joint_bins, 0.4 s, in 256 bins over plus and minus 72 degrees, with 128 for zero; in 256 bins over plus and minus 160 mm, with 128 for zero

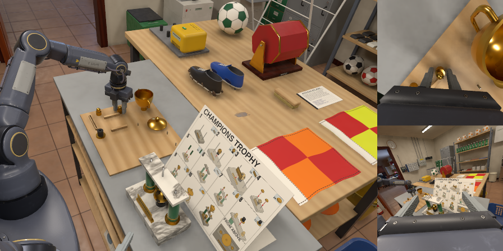R joints 19 -18 -45 120 58 92 64, 284 -343 358, 75 66 -7, 65 -75 -12, 110. L joints 51 48 39 74 128 -66 35, 503 474 26, 0 0 -100, 60 -80 0, 33. Torso joints 540. Base. Camera 155 -562 876, 44 62 -65, 86 -50 10

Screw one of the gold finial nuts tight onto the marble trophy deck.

128 128 128 128 128 128 128 255 128 127 128 128 128 127 128 0 128 128 128 128
